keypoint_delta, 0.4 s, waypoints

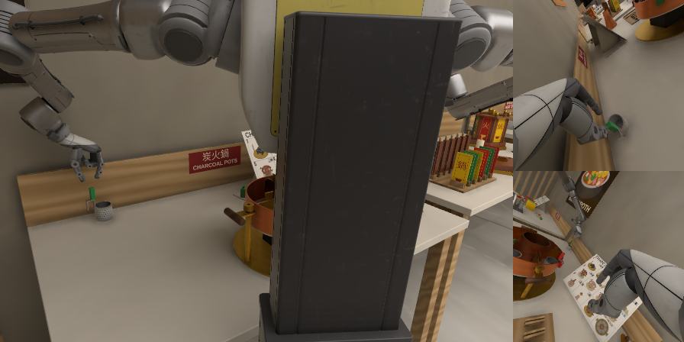R 436 255 1183, -42 90 8, -89 -43 16, 21, tips 14 25 134, 16 78 136, 7 47 80, -11 43 72. L -514 419 1069, 0 100 1, -72 1 -69, 14, tips 15 -29 134, 17 -72 136, 7 -47 80, -11 -44 72. Base. Camera 577, 1 34 94, 100 -3 0

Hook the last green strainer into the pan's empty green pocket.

R500500501495498500503502498t500501500i501499499m500501500r501500500 L500551502502499503496499496t500500500i500500500m500500499r500500500 B500500500
